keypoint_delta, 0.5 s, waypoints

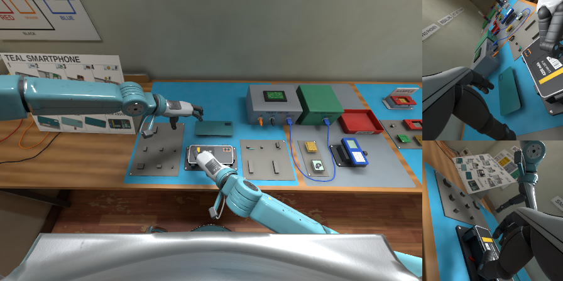R -27 535 242, -15 87 46, -61 -45 65, 16, tips 17 24 107, 17 66 107, 7 43 74. L -89 484 383, 7 97 23, -94 14 -32, 88, tips 15 5 125, 21 -98 126, 4 -98 125. Base. Head 0 58. Camera 586, 0 85 53, 100 0 0

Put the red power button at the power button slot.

R490507491528489521518502501t500503500i500497500m500501500 L500500500504499501496501498t500500500i500500500m500500500 B500500500 E500499
